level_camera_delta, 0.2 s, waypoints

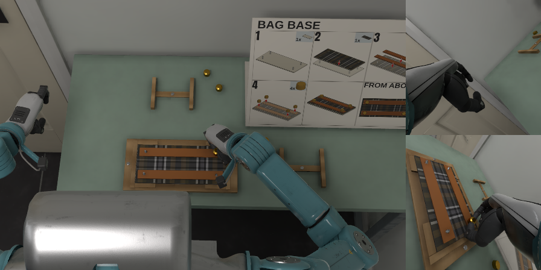R 29 1287 498, 0 100 0, -56 0 83, 4, tips 19 33 107, 18 60 109, 6 44 70. L -382 1192 567, 8 91 41, -18 42 -89, 19, tips 17 -23 106, 17 -70 108, 6 -43 74. Base. Camera 1310, -1 92 39, 100 1 0

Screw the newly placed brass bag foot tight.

R499500500500500500505t501497499i499504499m500500499 L500500500500500500501t500500500i500500499m500500500 B500500500
